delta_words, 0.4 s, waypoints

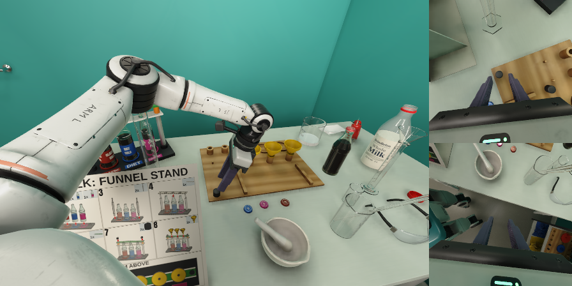R 334 332 48, -6 98 19, 95 0 31, 42. L 26 455 421, -35 94 2, 5 -1 100, 46. Base. Head 36 35. Camera 528, 0 57 82, 100 0 0

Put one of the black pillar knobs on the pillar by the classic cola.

R right 0 L left 17 down 46 near 1 tipnear 1 tipright 1 B500500500
